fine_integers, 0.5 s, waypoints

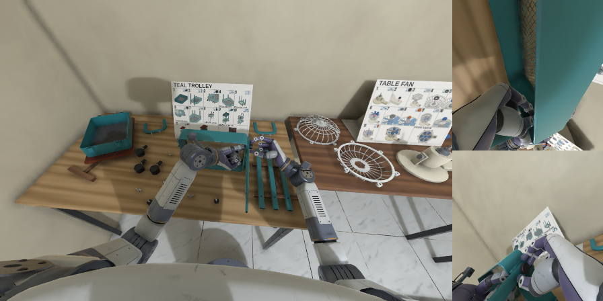R 554 -71 158, 3 100 0, 93 -3 36, 26, tips 15 26 124, 24 67 125, 6 67 126, -10 40 66, -22 39 60. L 540 -26 155, 52 -85 6, -11 0 99, 0, tips 17 -42 124, 23 -53 125, 7 -46 63, -10 -43 55, -22 -42 51. Base. Head 5 49. Camera 127 6 620, 65 5 -76, 8 -100 0
55363,-7062,15845,-10348,-14634,-14952,2608,1514,2615,12439,2391,6728,12538,589,6719,12554,-978,4012,6595,-2156,3910,5983,54022,-2642,15472,14943,3517,5136,0,1676,-4159,12383,2273,-5267,12531,668,-4569,6259,-1027,-4343,5540,-2216,-4164,5074,0,0,0,816,8588

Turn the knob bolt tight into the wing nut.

55370,-7035,15854,-10338,-14610,-14946,1458,1522,3210,12442,2396,6134,12546,589,6022,12562,-985,4076,6544,-2136,3912,5995,54034,-2639,15495,14942,3520,5143,17,2112,-5632,11787,1957,-3628,11729,667,-4565,6265,-1043,-4360,5596,-2172,-4158,5106,2,-5,1,829,8592
